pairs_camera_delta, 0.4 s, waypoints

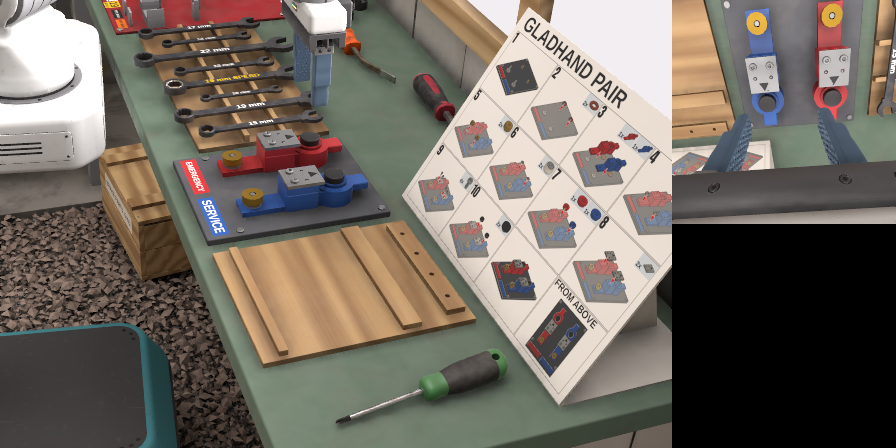R -32 -178 1314, -5 82 57, -33 -55 76, 60. Base. Camera 775, 5 -82 -57

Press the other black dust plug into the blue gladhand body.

done
